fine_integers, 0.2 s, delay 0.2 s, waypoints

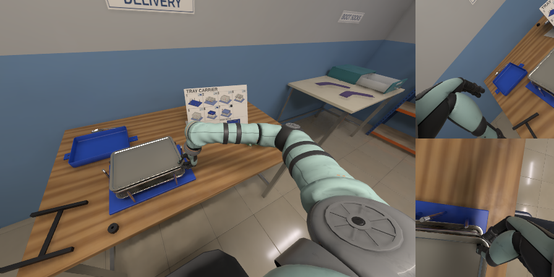R 496 -119 129, 46 64 -61, -44 -43 -79, 0, tips 13 37 101, 18 48 106, 6 48 106. L 467 312 469, 0 0 -100, -100 0 0, 81, tips 13 10 103, 18 -89 104, 3 -90 105. Base. Head -27 37. Camera 127 -39 613, 64 -36 -68, -45 -89 5
49572,-11895,12949,-20972,7923,-2827,0,1312,3744,10130,1788,4751,10578,577,4791,10619,46674,31250,46861,22214,-22188,15,8060,1270,1035,10330,1781,-8905,10425,346,-8955,10524,0,0,0,-4710,6469

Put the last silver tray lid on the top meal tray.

49463,-11947,12126,-21644,8123,-2540,0,1810,6409,8450,1671,2515,9472,447,3522,9955,46654,31312,46854,22216,-22194,2,8060,1270,1035,10330,1781,-8905,10425,346,-8955,10524,2,-4,-2,-4707,6469
